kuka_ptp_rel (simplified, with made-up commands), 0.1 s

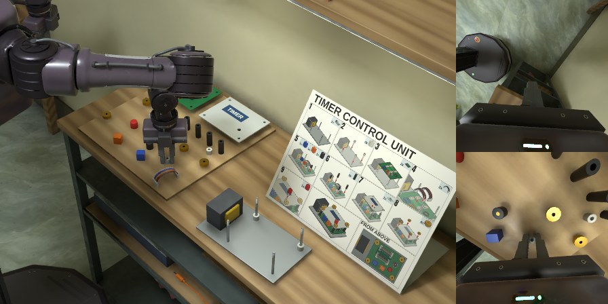R joints 86 54 -121 107 -57 -12 103, 396 -250 23, 0 1 -100, 62 -79 0, 14. L joints 110 49 -128 107 -65 6 -108, 454 251 137, 0 -1 -100, 96 29 0, 0. Torso joints 762. Base. Camera -636 -1239 1307, 59 45 -66, 61 -80 0

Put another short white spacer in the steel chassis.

R: PTP_REL {A1 0.66, A2 0.48, A3 0.36, A4 0.82, A5 -0.90, A6 0.19, A7 0.37}
R: GRIP(0.0)
L: GRIP(0.1)
